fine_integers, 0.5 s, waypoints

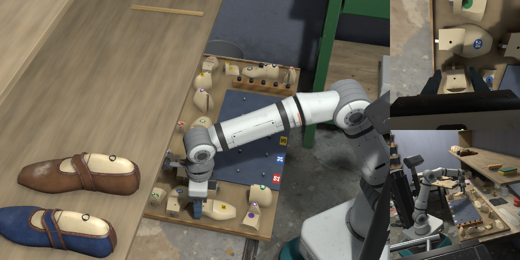R 209 525 40, 0 0 -100, 86 -51 0, 58. Base. Camera -676 995 1293, 64 -33 -70, -46 -89 0
20899,52491,4023,-27321,-15509,77,5751,0,0,0

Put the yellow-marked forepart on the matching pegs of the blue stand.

20946,52465,2559,-27316,-15500,62,5750,-1,0,0
